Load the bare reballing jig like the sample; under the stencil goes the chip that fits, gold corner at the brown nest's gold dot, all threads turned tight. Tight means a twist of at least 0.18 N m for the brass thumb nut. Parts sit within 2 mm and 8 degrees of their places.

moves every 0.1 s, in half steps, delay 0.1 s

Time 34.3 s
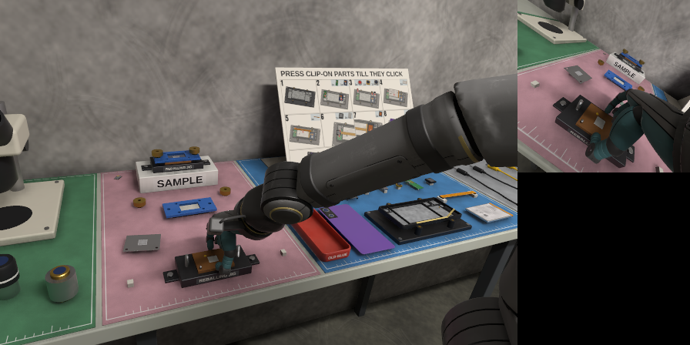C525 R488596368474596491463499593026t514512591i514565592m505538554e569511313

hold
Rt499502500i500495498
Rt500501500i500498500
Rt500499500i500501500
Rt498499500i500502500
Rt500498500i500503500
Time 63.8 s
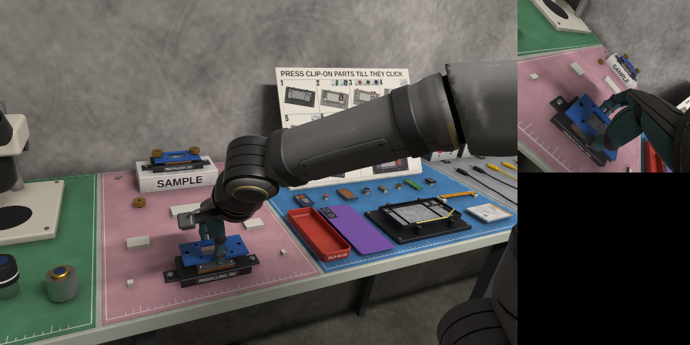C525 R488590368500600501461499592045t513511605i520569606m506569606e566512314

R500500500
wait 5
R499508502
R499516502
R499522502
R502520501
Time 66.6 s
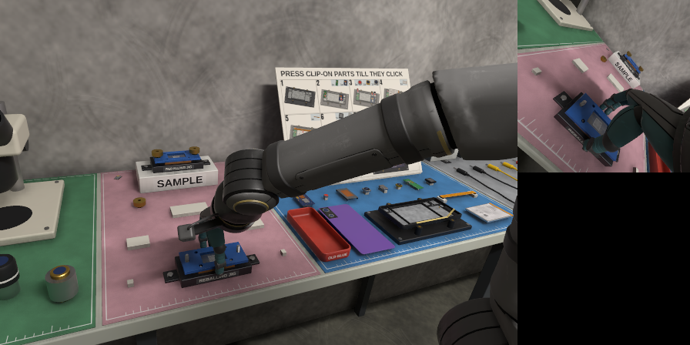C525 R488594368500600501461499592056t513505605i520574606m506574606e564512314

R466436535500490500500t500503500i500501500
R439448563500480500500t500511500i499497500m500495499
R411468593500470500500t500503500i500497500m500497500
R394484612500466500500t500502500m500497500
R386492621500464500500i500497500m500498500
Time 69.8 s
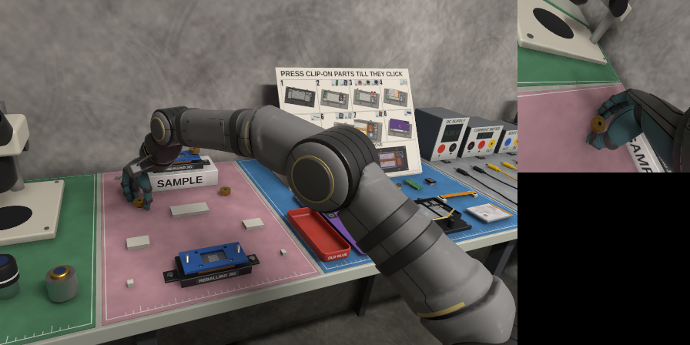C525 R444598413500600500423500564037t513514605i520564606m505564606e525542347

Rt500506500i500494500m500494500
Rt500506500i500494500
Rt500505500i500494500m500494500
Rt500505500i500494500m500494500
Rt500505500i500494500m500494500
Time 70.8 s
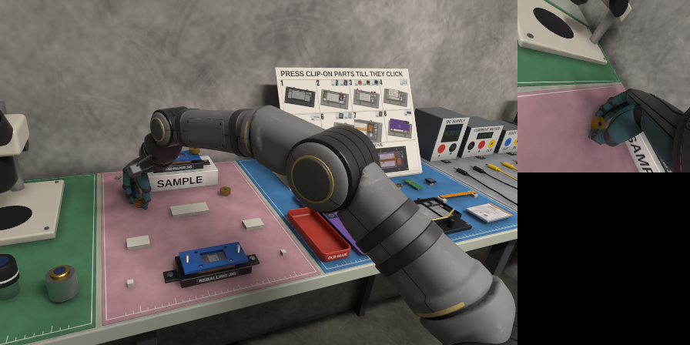C525 R444598413500600500423500564019t513523605i520554606m505555606e525542347

Rt501512497i499493498m500493498
hold
Rt500511497
hold
hold
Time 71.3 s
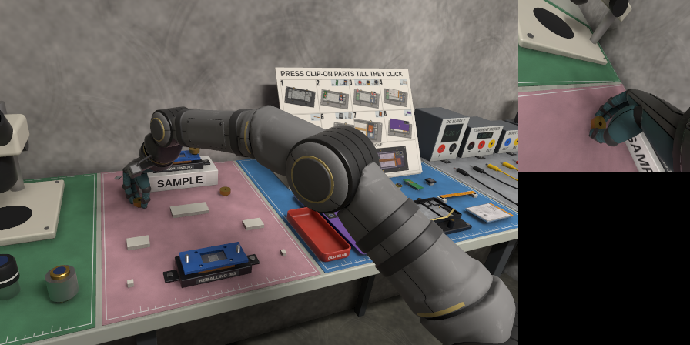C525 R444598413500600500423500564018t513523604i520553605m506554606e525542347

R502480501
R503458499
R507430494500492500500
R513418484500480500500
R527430466500450500500
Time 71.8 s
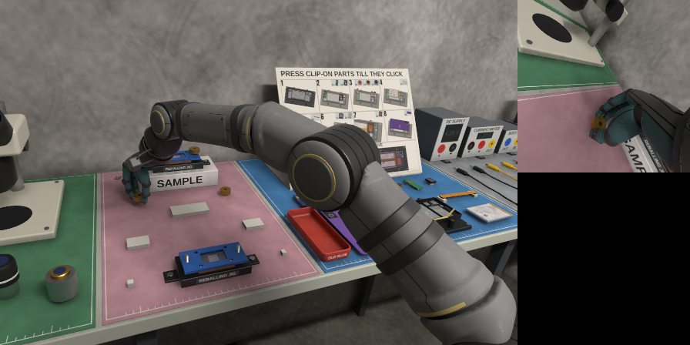C525 R444593413500600500422500563018t513523604i520553605m506554606e525541347

R540452445500418500500
R551476430500394500500
R555488421500382500500
R556494417499378502500
R557496416499376502500
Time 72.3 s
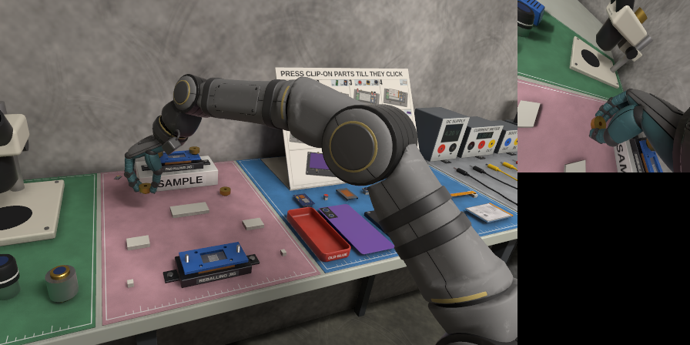C525 R451584403501600500402501520018t513523604i520553605m506554606e536534349

R560498414497376501500
R560498414497376501500
R560500414498376499500
R560500414498374499500
R562500415498374499500
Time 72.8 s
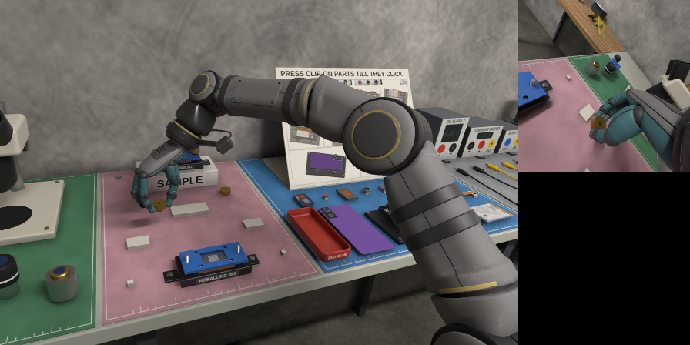C525 R462584387500600501418500443018t513523604i520553605m506554606e542534354

R561500417498376499500
R561500417498376499500
R558502418498380499500
R549508430499398497500
R538516446499422497500
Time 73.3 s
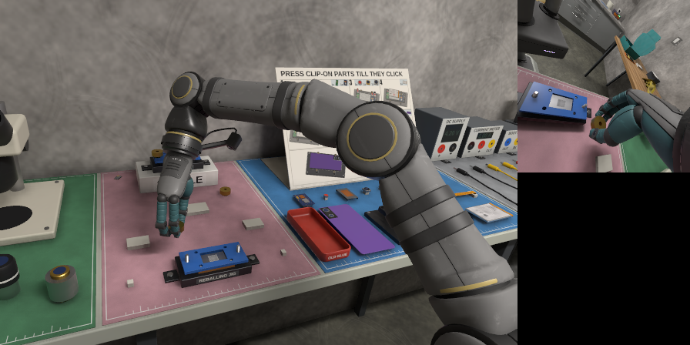C525 R473584371499600501485501401018t513523604i520553605m506554606e539535354

R524516469499452497500
R513512484
R507504494498490499500
hold
hold
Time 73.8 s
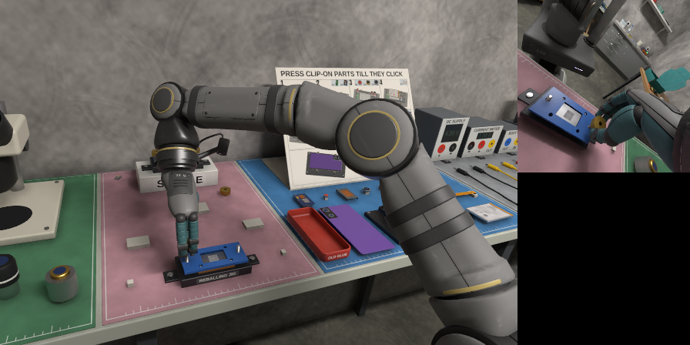C525 R478586364500600500520500402018t513523604i520553605m506554606e538534352

hold
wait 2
Rt502512497i499495498
hold
hold
R500504500
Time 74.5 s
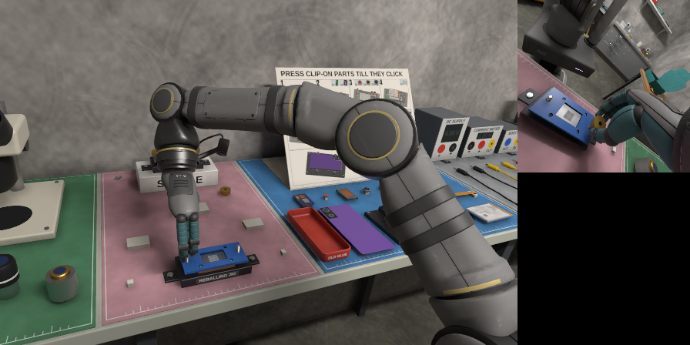C525 R478586364500600500521500402018t514523605i520553605m506554606e538535352

R501510498
R501514498
R501512498
R500508500
hold
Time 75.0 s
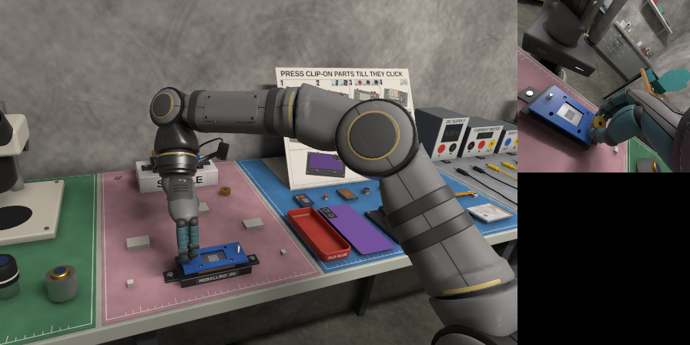C525 R478588364500600500520500402018t514523605i520553605m506554605e539535352

Rt500512497i500495499
hold
hold
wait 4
R502504501
R502508501
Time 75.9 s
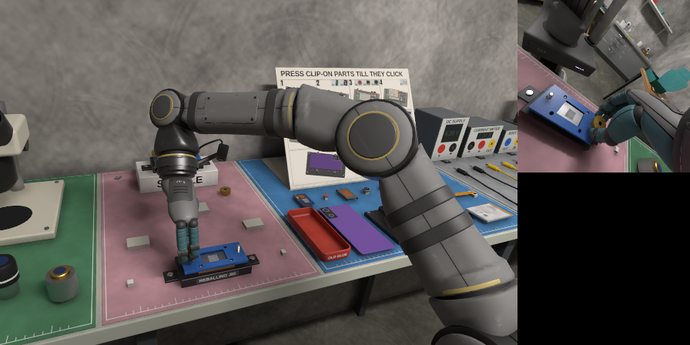C525 R478589364500600500521500402018t514523605i521553605m506554606e538535353

R502510501
R500508500
hold
hold
hold
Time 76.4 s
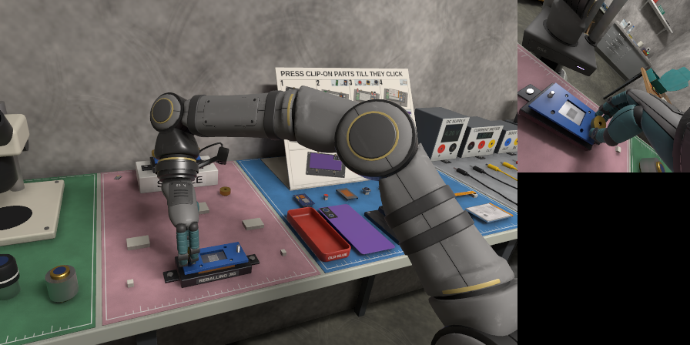C525 R478590364500600500520500402018t514523604i521553605m506554606e538535353

R502500501500516500500
R502500501500536500500
R502500501500564500500
R500500500500588500500
R500500500500612500500
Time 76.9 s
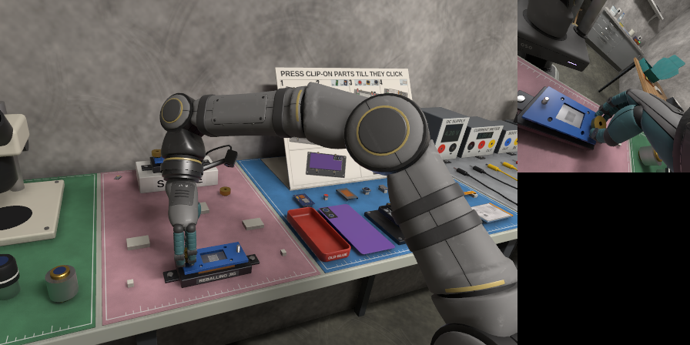C525 R478590364500600500501500400018t513523604i521553605m506554606e541533352

R500500500500628500500
R500500500500638500500
R500500500500644500500
R499500502500644500500
R499500502500646500500
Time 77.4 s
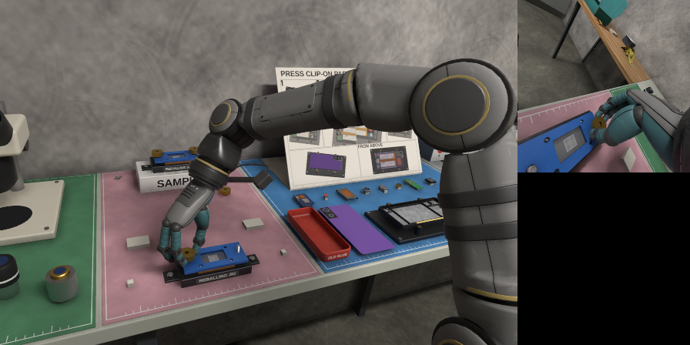C525 R478590363501600500426501433018t513523605i521552605m506554606e554520341

R499500502500644500500
R501500503500642500500
R501500503501630503500
R502500501501614503500
R500500500502602501500m499492497
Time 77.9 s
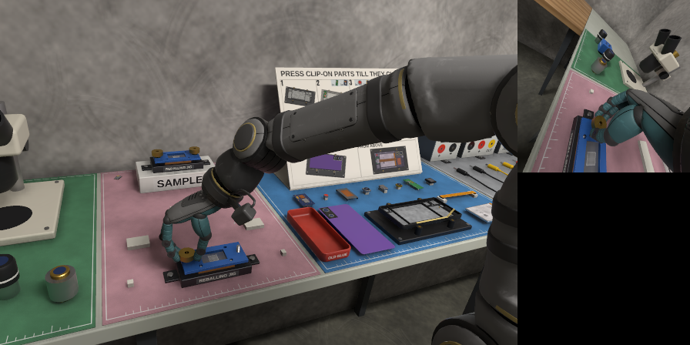C525 R478590364501600499402501520018t513523604i521553605m506555606e560512319

R500500500500594500500
R498500499500592500500
R498500499502592501500
R500502500503600499500
R499500502503612499500
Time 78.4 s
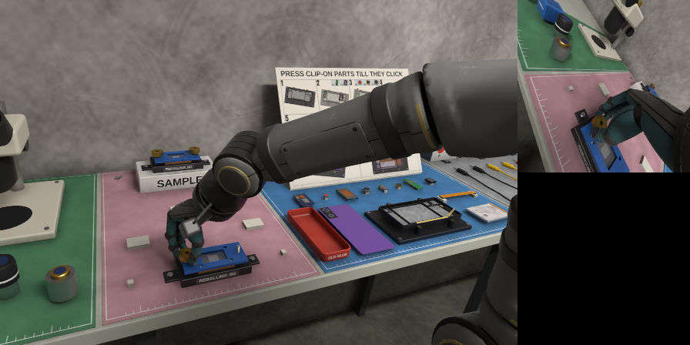C525 R478591363501600498432502574017t513525604i521554605m505556606e561512312

R498498504503624499500e463516597
R498498506504634500500t502509498i498493499
R498498506504640500500
R498498504504644500500
R501500503503646497500
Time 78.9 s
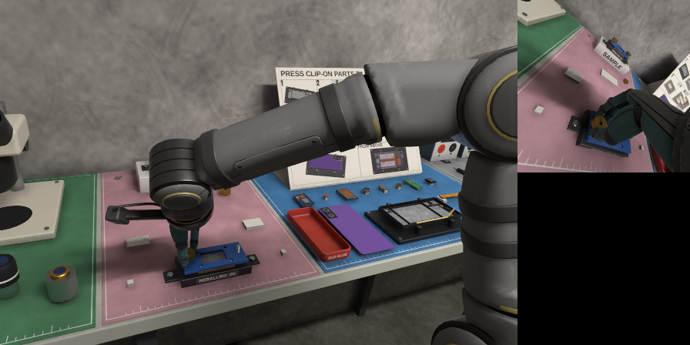C525 R478590364499600498509502600018t513524605i521553606m505555606e554515327

R501500503502646496500e394572566
R502500501502638494500
R502500501502622494500e419560527
R502500501502598496500t500506498i499498499m500496498e435544505
R500500500501574498500t500501500i500501500m500501500e454528491
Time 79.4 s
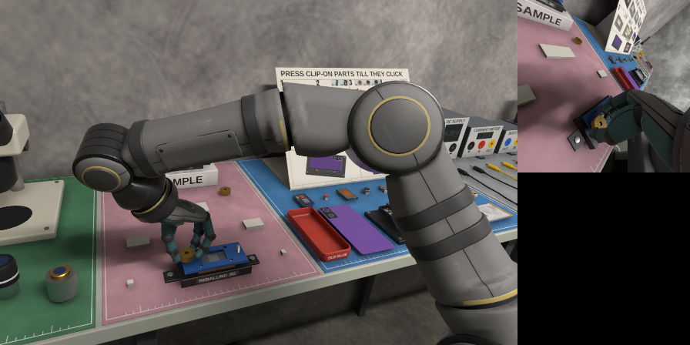C525 R478590364499600500584501555018t513523605i520553606m505554606e536527340

R500500500501540498500t500499500e473510482
R500500500500504500500t500499500i500502500m500502500
R500498500500464500500t501498500i500502500m500502500e511476470
R500498500500430500500t501497500i500503500m500503500
R500498500500402500500t500497500i500506500m500504500
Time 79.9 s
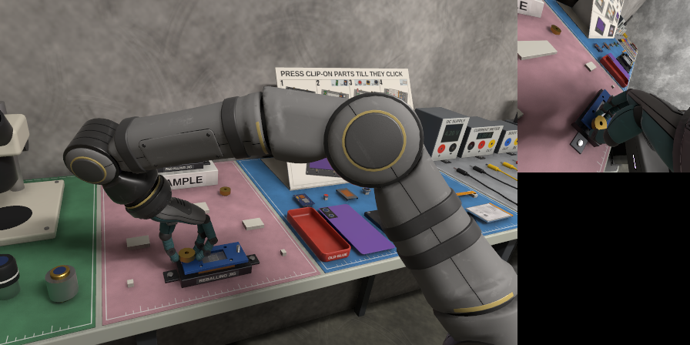C525 R478591364500600500588500547024t513520605i521556606m505558606e532527335

R500498500500380500500i500505500m500502500
R500498500500366500500i499502500
R500498500500358500500t499500500
R501498498500356500500
R501498498500356500500
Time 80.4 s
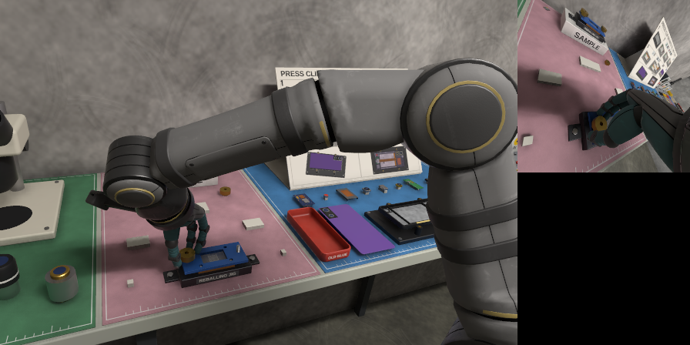C525 R478591364500600499523501597029t513518605i520560606m505560606e547516326

R501500498500358500500
R502500496500364500500
R503500499499374502500
R500498500501386503500
R500496504503398503500
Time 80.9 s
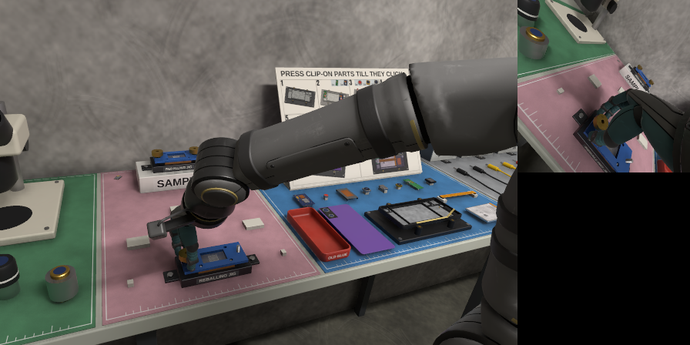C525 R478591363502600498446503584029t512519605i520560606m505560606e559512315

R500496506503406503500i500500499m501500499
R500496506503408503500
R498498504501406503500
R497498503501402503500
R497498501501390503500
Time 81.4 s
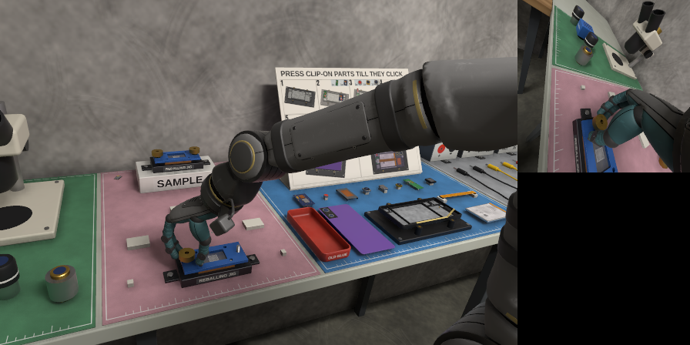C525 R479591363502600499407502536029t512519605i520560605m506560605e562512314

R497496501500376504500
R499496502498362504500
R499498502498356504500
R501498503499354502500e449544611
R501500503499354502500
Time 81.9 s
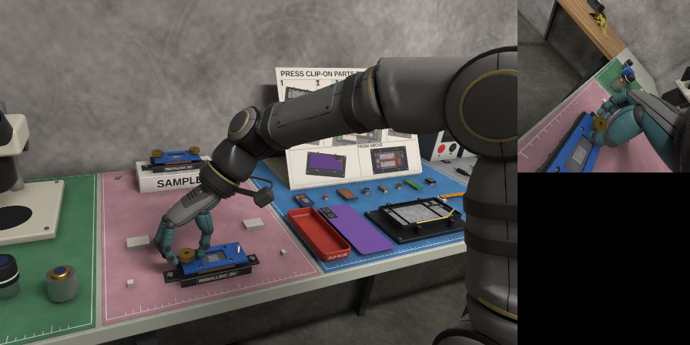C525 R478590363501600500415501447029t512519605i520560605m506560605e553516331

R503500503499354502500
R502500505497356501500
R503500503498368499500
R503500503498384499500t500503500m500499501
R501500503500410500500t500506500i500496501m500496501
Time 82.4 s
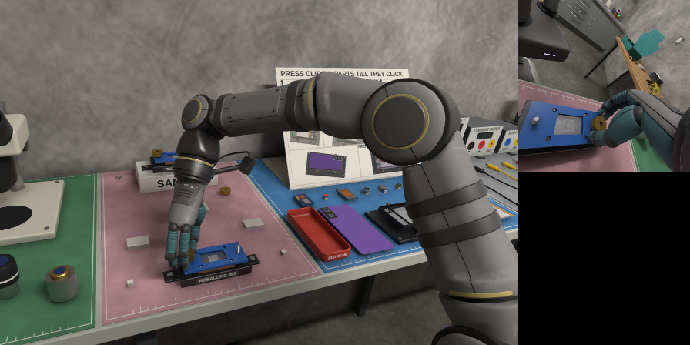C525 R478590364500600500484500401029t512519605i520560605m506560605e544526346

R501498503500434500500i500496500m500495500
R500498500500460500500i500495500m500494500
R500498500t500500499i500494500m500499500
Rt500503499i500499500m500498499
Rt500508498i500499499m500497498
